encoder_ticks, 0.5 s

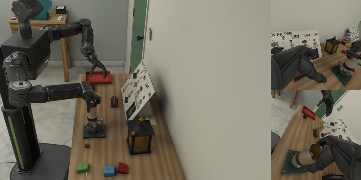R joints 102 64 -111 105 118 -52 -47, 481 -226 196, -1 -3 -100, 26 97 -3, 65, tips 13 0 104, 20 78 105, 5 77 106, -9 34 55, -18 33 50. L joints 93 54 -102 132 38 -42 120, 460 29 252, 0 -71 -70, -100 -1 0, 72, tips 13 3 105, 18 -81 106, 3 -82 106, -11 -82 102, -24 -82 89. Torso joints 831. Base. Camera 762 -1342 1096, -3 83 -56, 99 9 7
3210,2778,781,3239,3388,1459,1516,65,13,0,104,20,78,105,5,77,106,-9,34,55,-18,33,50,3101,2657,887,3550,2479,1572,3408,72,13,3,105,18,-81,106,3,-82,106,-11,-82,102,-24,-82,89,831,0,0,2048

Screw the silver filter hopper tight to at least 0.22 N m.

3231,2574,705,2991,3632,1115,840,65,13,0,104,20,78,105,5,78,106,-9,33,55,-18,33,50,3103,2658,888,3553,2480,1571,3409,72,13,3,105,17,-81,106,3,-82,106,-11,-83,102,-23,-83,89,830,0,0,2048
